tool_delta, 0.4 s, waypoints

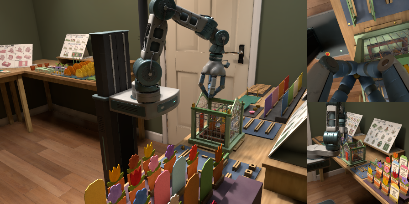R 254 372 1170, -12 99 -3, -11 -5 -99, 6, tips 0 -10 156, 9 0 154, 0 15 157, -17 0 158. Base. Camera 552, -1 32 95, 100 4 0

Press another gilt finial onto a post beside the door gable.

R499500494500500500494t500506497i493500497m500489494r515500493 B500500500
